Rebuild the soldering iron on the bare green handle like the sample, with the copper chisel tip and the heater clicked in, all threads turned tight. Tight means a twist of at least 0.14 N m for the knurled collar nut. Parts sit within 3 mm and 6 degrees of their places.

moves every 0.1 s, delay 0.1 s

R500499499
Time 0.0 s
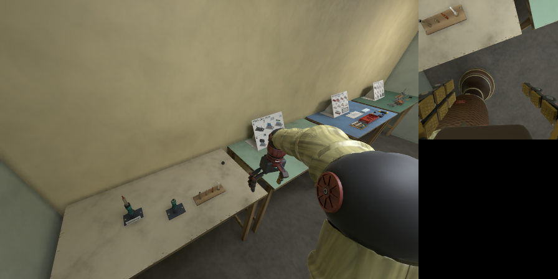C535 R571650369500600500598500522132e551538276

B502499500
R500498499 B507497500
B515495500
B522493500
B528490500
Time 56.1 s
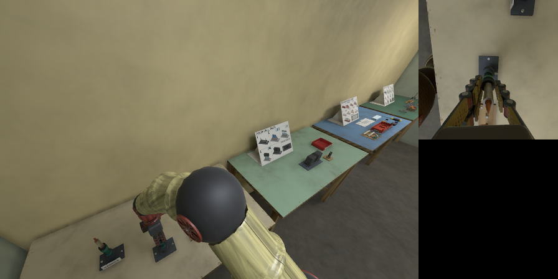C535 R445696332500600500453500588026e506554287

R501498499500556499500
R501498499500556499500
R501499499500556500500
R501499500501557500500
R501499500501557500500
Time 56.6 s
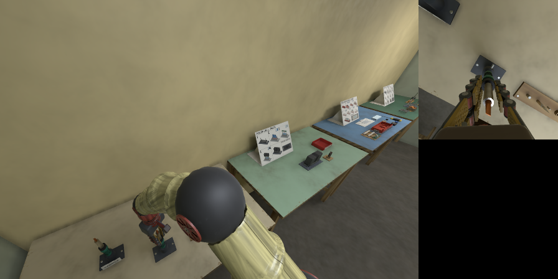C535 R445696332500600499553500585026e505554287

R501499500501556500500
R501499500501556500500
R501499500501556500500
R501499499501556500500
R501499499501557500500
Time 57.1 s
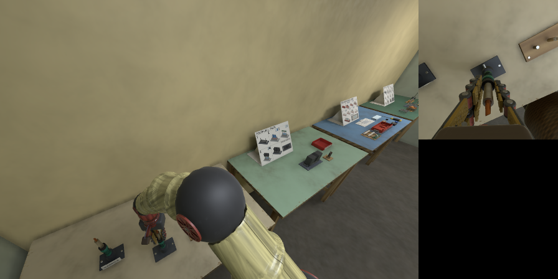C535 R445696332500600499599500486026e505555287

R501499500500557499500
R501499500500556499500
R501499500500556499500
R501498500501556500500
R501498500501557500500
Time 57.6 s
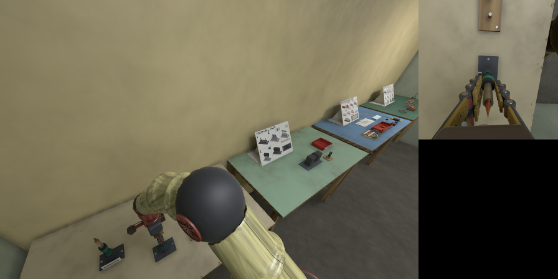C535 R445696332500600499538500407026e505555287

R501498500500557500500
R501498500500553500500
R501498500500533499500
Re493497504
R501498500501502500500
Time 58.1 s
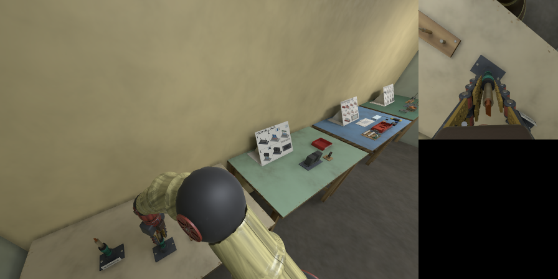C535 R445696332500600499459499409026e505555287

hold
hold
R501498500500499500512
hold
hold
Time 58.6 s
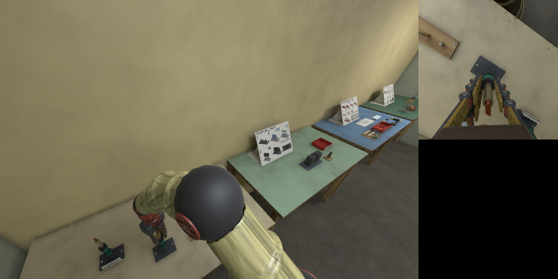C535 R445696332500600499457499409026e505554288

hold
hold
hold
R502499498501496500500
R502499498500477500500
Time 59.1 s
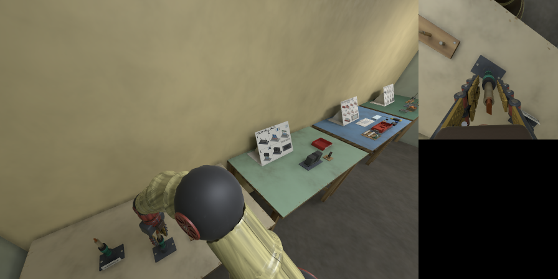C535 R445696332500600499458500409038e505554287

R502498499500456500500
R501498500500445501500
R501498499500443501500
R502498499500444500500
R501498500500444500500
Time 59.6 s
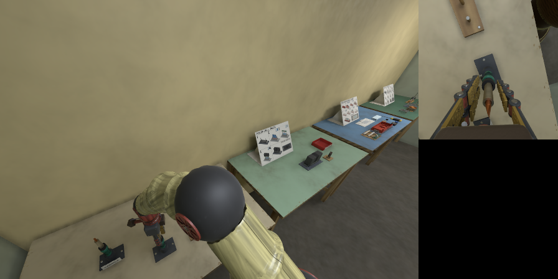C535 R446696332500600500541500409038e505554287

R501498500499444500500
R501498499499444500500
R501499499500444500500
R501499499500443500500
R501498499500443500500
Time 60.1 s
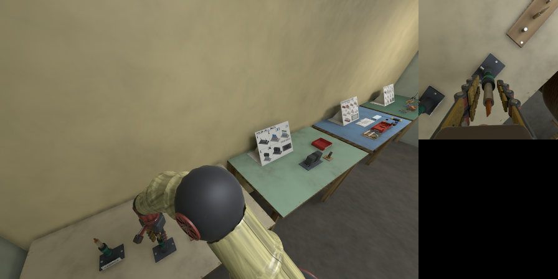C535 R445697332500600500599500489038e505554287

R501498499500444501500
R501498499500444501500
R502498499500444500500
R501498500500444500500
R501498500500444500500
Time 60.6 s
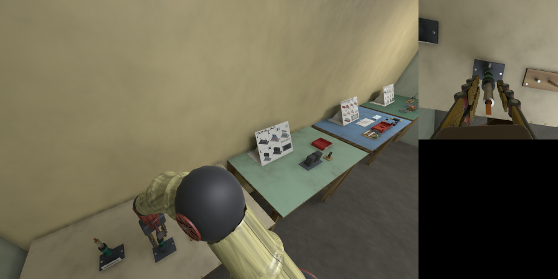C535 R445696332500600500567500574038e505554287

R501498499500444500500
R501498499500443500500
R502499499500443500500
R502499499500444500500
R501498499500444500500
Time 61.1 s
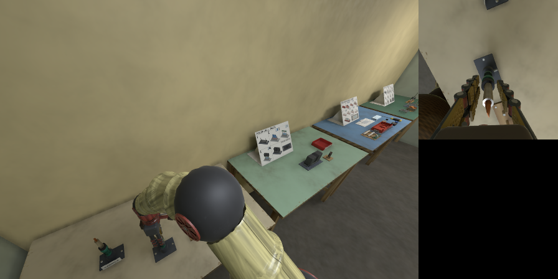C535 R446697332500600500460500592038e505554287

R501498499500444500500
R501498499499444500500
R501498499499444501500
R501498500500444501500
R502498499500443501462
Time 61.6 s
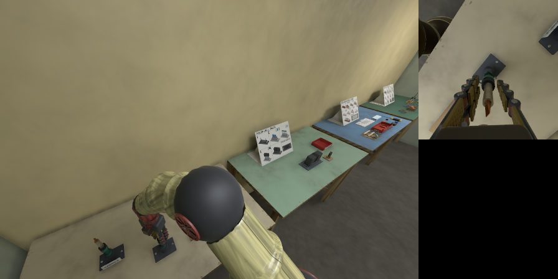C535 R445696332500600499401500512038e505554287

R502498499500443500500
R501498499500448500500
R501499499500467500500
R501498499500492500500
R502498500500521500500
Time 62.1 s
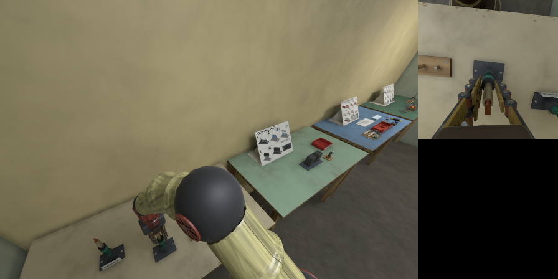C535 R445696332500600500423500436027e505554287

R502498500500544500500
R502498499501555500500
R501498499501557500500
R501498499500557500500
R501498499500557500500
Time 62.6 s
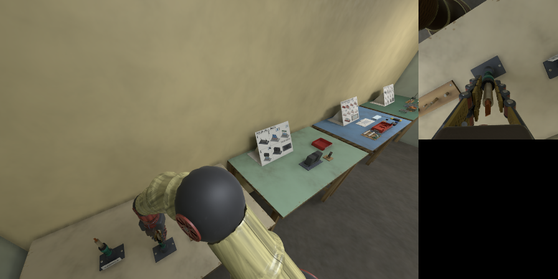C535 R446696332500600500400500504026e505554287

R501498499500556500500
R501499499500556500500
R501499499500556500500
R501499499500556500500
R501499499500557500500
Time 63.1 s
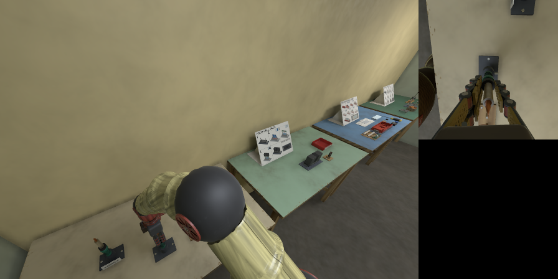C535 R445697332500600499463500593026e505554287

R501499499500557500500
R501499499500556499500
R501499500500556499500
R501499500501557500500
R501499500501557500500
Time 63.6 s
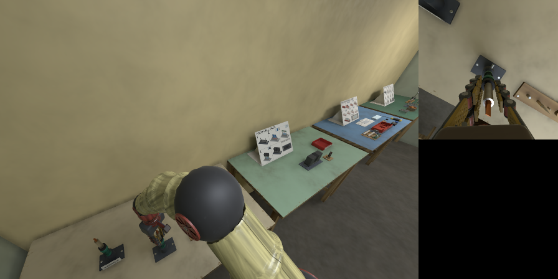C535 R445697332500600499562501579026e505554287

R501499500501556500500
R501499500501556500500
R501499500501556499500
R501499500500556499500
R501499500500557499500
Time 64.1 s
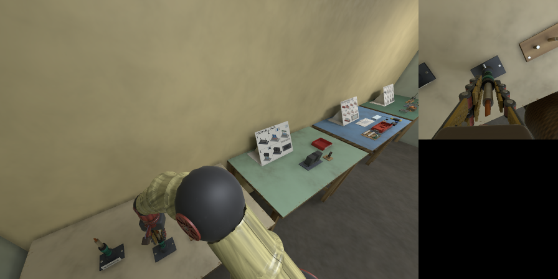C535 R445697332500600499600500497026e505554287

R501499500501557499500
R501499500501556499500
R501499500500556500500
R501499500500556500500
R501499500500556500500
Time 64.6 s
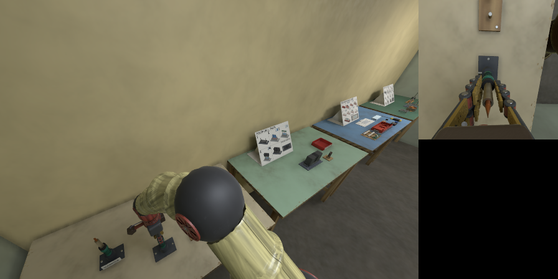C535 R445697332500600500547500412026e505554287

R501499500500557500500
R501499500501553500500
R502498500501533500500
R502498500500512500500
hold
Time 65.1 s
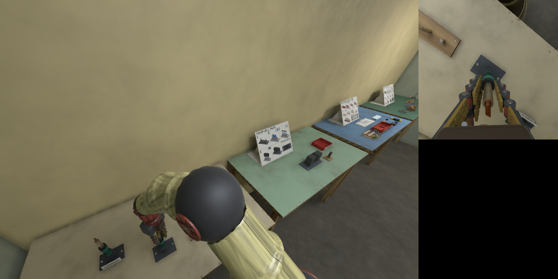C535 R445697332500600499460499408026e505554287

hold
R502498500500500500512
Re492499505
hold
hold
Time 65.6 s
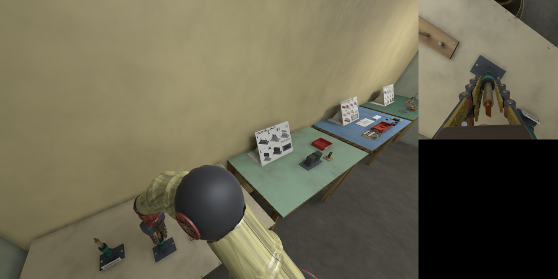C535 R446697332500600499457499410026e505554288

hold
hold
R500499498501495500500
R500499499501476500500
R501498499500456500500
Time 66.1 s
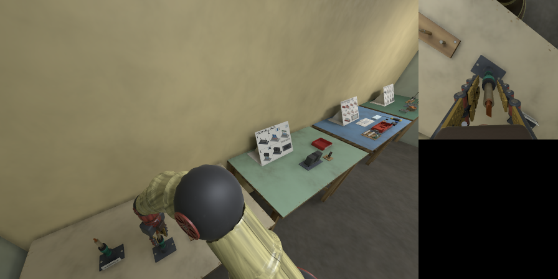C535 R445697332500600500464500407038e505554287

R502498500499446500500
R502498499500444500500
R501498499500444500500
R501498499500444500500
R501499500500443500500
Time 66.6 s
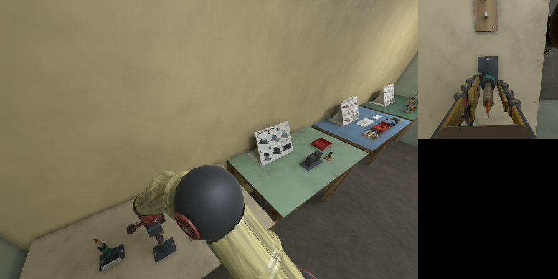C535 R445697332500600500559500419038e505554287

R501499500499443500500
R501498499499444500500
R501498499500444501500
R502498499500444501500
R502498499500444500500
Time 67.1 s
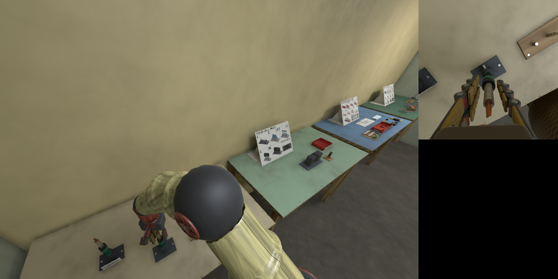C535 R446697332500600500598500521038e505554287

R501498499500444500500
R500499499500444500500
R501499499500443500500
R502498499500443500500
R502498499500444500500
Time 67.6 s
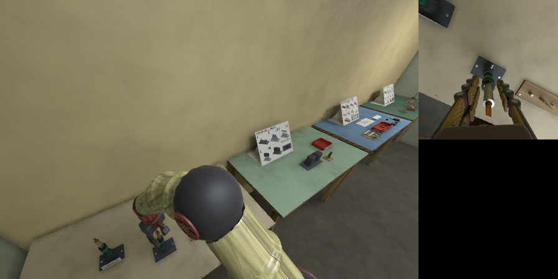C535 R446697332500600500531500595038e505554287

R501498499500444500500
R501498499500444500500
R501498499500444500500
R501499499500444500500
R501499499499444500500
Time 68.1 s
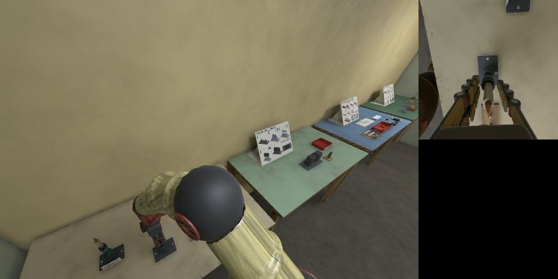C535 R445697332500600500434500575038e505554287

R502498499499443500500
R502498500500443501500
R502498500500444501500
R501498499500444500462
R501498499500444500500
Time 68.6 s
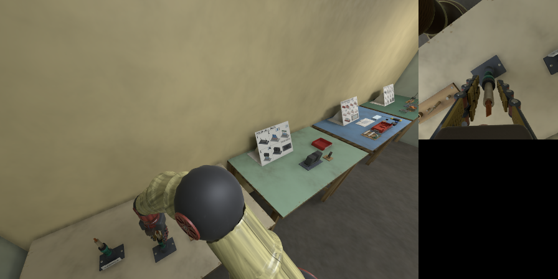C535 R446697332500600500400500491038e505554287

R501499499500448500500
R502499499500467500500
R501498499500491500500
R501498499500521501500
R502498500500544500500
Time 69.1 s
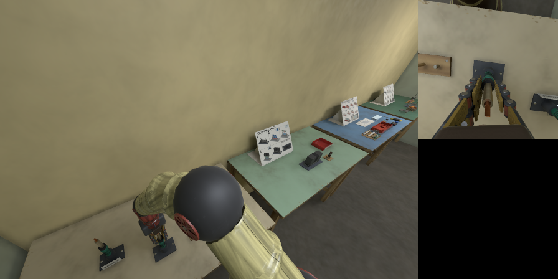C535 R446697332500600500416500446026e505554287

R502498500500555500500
R502498500500557500500
R502498500501557500500
R501498500501557499500
R501498500500557500500
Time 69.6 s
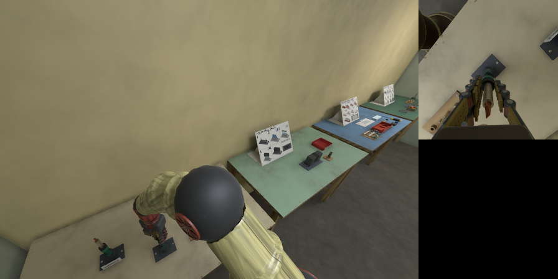C535 R446697332500600500406500534026e505554287

R502498499500557500500
R502498500500556499500
R501498499500556499500
R501498499500557500500
R501498499500557500500
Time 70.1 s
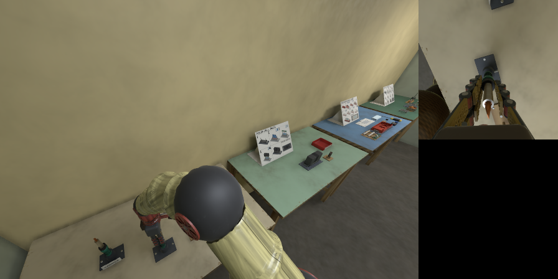C535 R445697332500600500494500600026e505554287

R501498499500556500500
R501498499500556500500
R501498499500556500500
R501498499500557500500
R501498500500557499500
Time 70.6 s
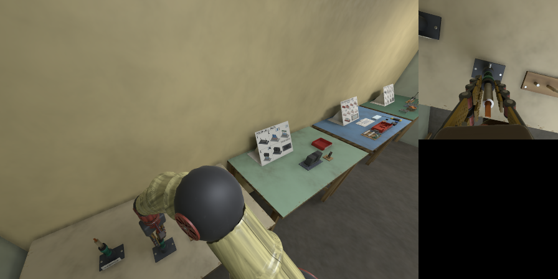C535 R445697332500600500583500556026e505554287

R501498500500556499500e494500504
R501498499500556500500
R501498499501556500500
R501498499501557499500
R501498500500557499500
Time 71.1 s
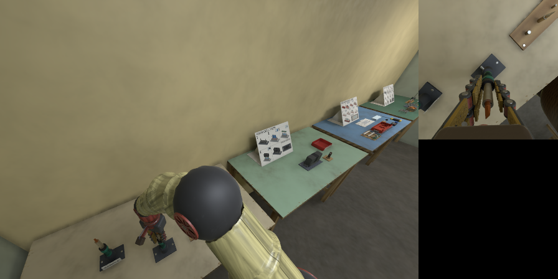C535 R445698332500600500594500466026e504555288

R501498500500556500500
R501498500500556500500
R501498500500556500500
R501498500500557500500
R501498500500557499500
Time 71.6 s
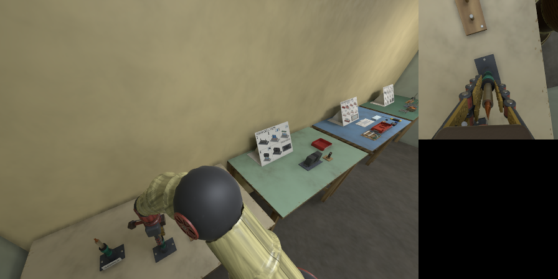C535 R446698332500600500518500402026e504555288

R501498500500552499500
R501498500500533500500
hold
R501498500500502500500
hold
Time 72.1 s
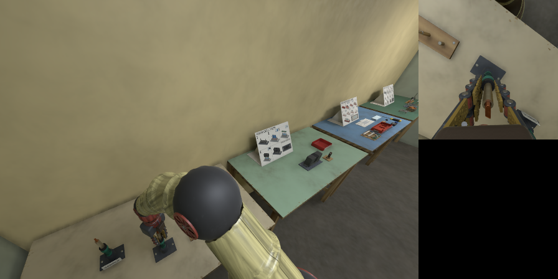C535 R446698332500600499458499409026e504555288

hold
R501498500500499500512
hold
hold
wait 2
R502498499
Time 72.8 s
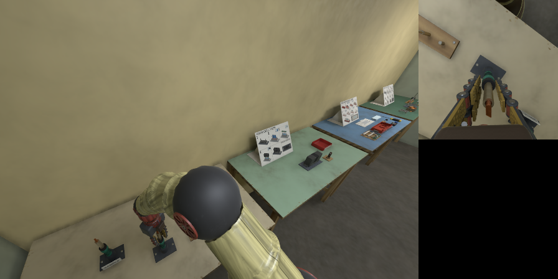C535 R445698332500600499458499409038e504555288

R502498499501496500500
R502498499500477500500
R502498498500456500500
R501498499500446501500
R501499499500444500500
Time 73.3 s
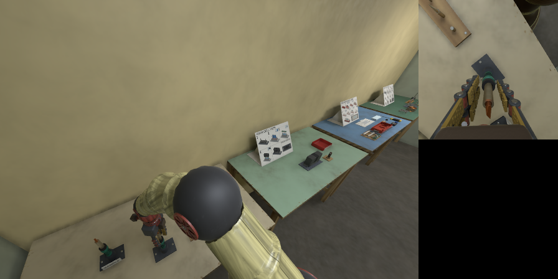C535 R446698332500600500500500400038e504555287

R501499500500444500500
R501498500499444500500
R501498500499444500500
R501498499500444500500
R501498499500444501500
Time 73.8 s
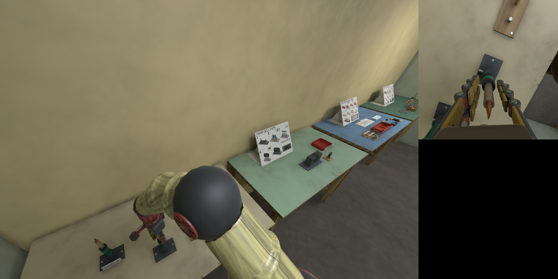C535 R445698332500600500586499450038e504555288

R501498499500444501500
R502498499500444500500
R502499499500444500500
R501498499500444500500
R501498499500444500462
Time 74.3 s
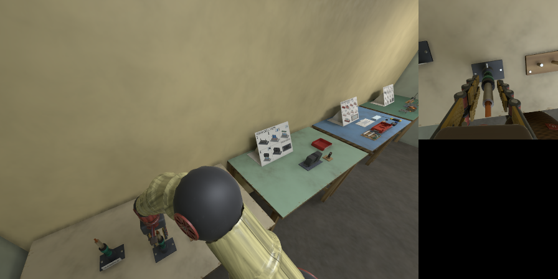C535 R446698332500600500587500549038e504555287

R501498499500444500500
R501499499500448500500
R501498500500467500500
R501498500500492500500
R501498499500521500500
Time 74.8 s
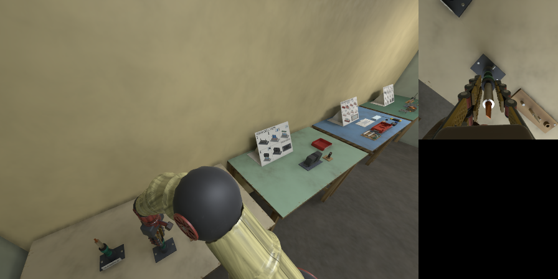C535 R445698332500600500526500596027e504555287

R501499499500544500500
R501499499500554500500
R501499499500556500500
R501499499500556500500
R501499499501556500500
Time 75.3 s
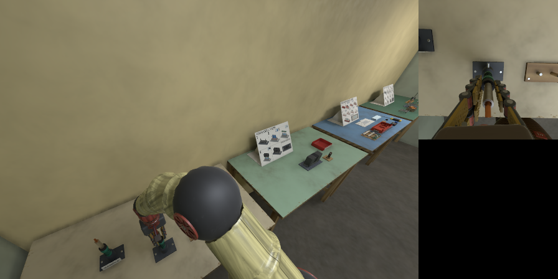C535 R445698332500600499593500537026e504555288

R501499499501556500500
R501499499500556500500
R501499499500556500500
R501499500501557500500
R501499500501557500500
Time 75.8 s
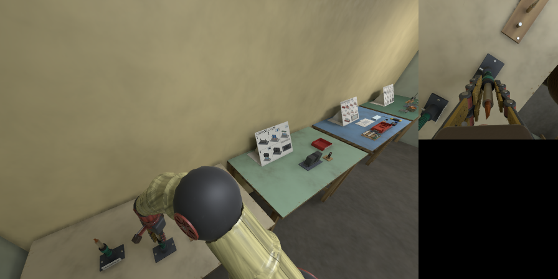C535 R445698332500600500580500439027e504555288

R501499500500553500500
R502498500500534500500
R501498500500514500500
hold
hold
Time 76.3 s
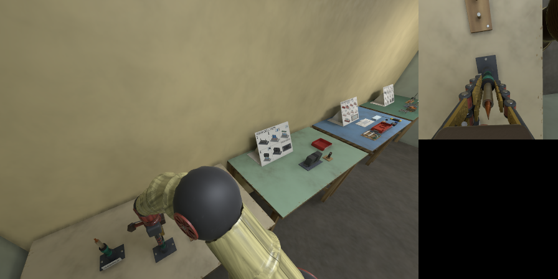C535 R446698332500600499540499408026e504555288

R501498500501501500514
hold
hold
hold
hold
hold
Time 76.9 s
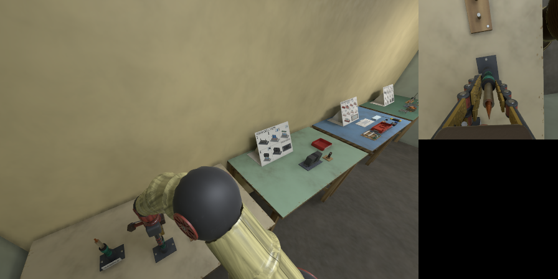C535 R445698332500600500539500408034e504555288

R502497499500500500520
R502488499
R501477499
R501465499
R501457499
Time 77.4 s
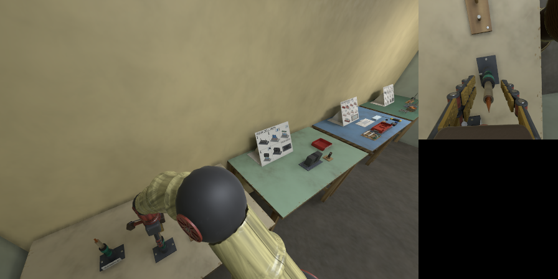C535 R446694332500600500539500408059e507553286

R501453500
R501452500
R501457500
R500464500
R500474500
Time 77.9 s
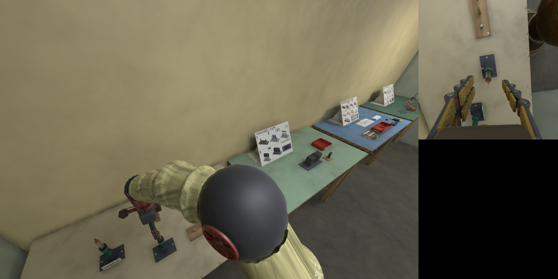C535 R446671332500600500539500408060e516545279

R501482500
R502491499
hold
hold
hold
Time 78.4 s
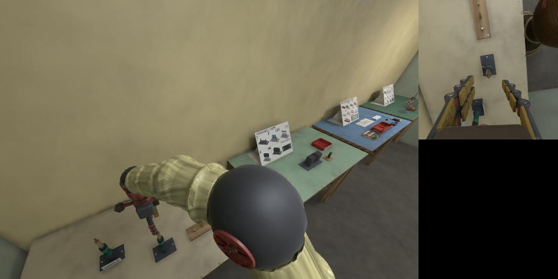C535 R445663332500600500539500408060e518544277

hold
hold
hold
hold
hold
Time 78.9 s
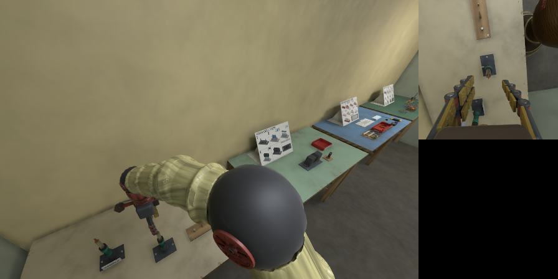C535 R445663332500600500539500408060e518544277

hold
